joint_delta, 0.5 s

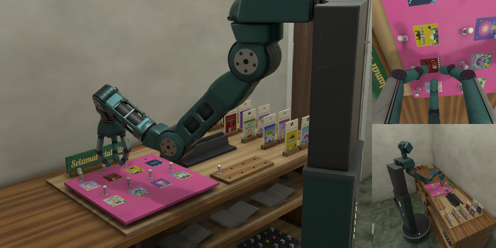R joints 6 37 84 -33 -95 -136, 586 -112 101, -1 -1 -100, -49 87 -1, 27, tips 0 -22 152, 19 11 152, -19 11 152. Torso joints 643. Base. Camera -239 1091 676, 40 -86 -30, -91 -41 -4

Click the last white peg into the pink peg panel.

R607367744509420416501t500500500i500500500m500500500
